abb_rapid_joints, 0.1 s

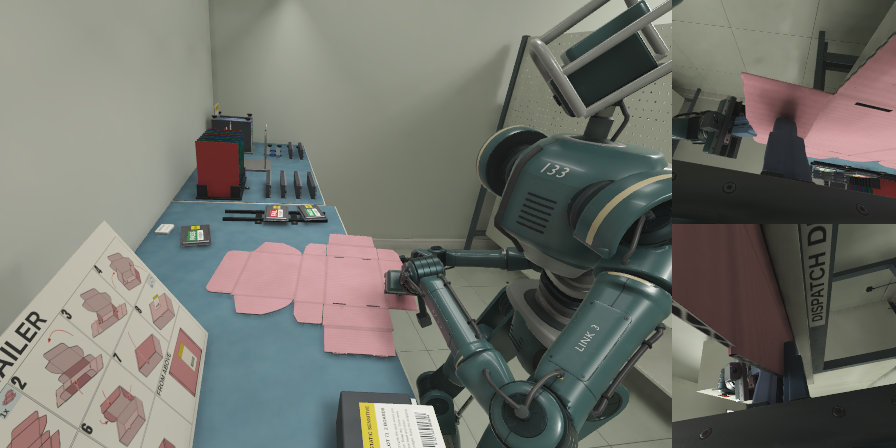R joints -37 -3 20 111 107 -68 -15, 288 -175 5, 69 72 0, 0 1 -100, 3. L joints 41 29 -73 118 58 -55 166, 313 -72 37, 0 -71 -71, 100 0 -1, 0. Torso joints 441. Base. Camera 520 659 532, -4 -91 -41, -100 0 9
T_ROB_R: MoveAbsJ [-37.1,-2.6,20.3,111.4,106.7,-67.8,-15.2], vmax, fine, tool0;
T_ROB_R: g_MoveTo 2.7;
T_ROB_L: MoveAbsJ [41.0,29.4,-73.2,117.7,58.5,-55.1,166.1], vmax, fine, tool0;
T_ROB_L: g_MoveTo 0.0;
Set_torso [441.2];
Set_base [0.0,0.0,0.0];

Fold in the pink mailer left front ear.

T_ROB_R: MoveAbsJ [-37.0,-2.6,20.3,111.1,106.9,-67.9,-15.3], vmax, fine, tool0;
T_ROB_R: g_MoveTo 0.1;
T_ROB_L: MoveAbsJ [37.6,27.5,-71.7,115.4,56.5,-55.5,163.9], vmax, fine, tool0;
Set_base [0.1,0.0,0.0];
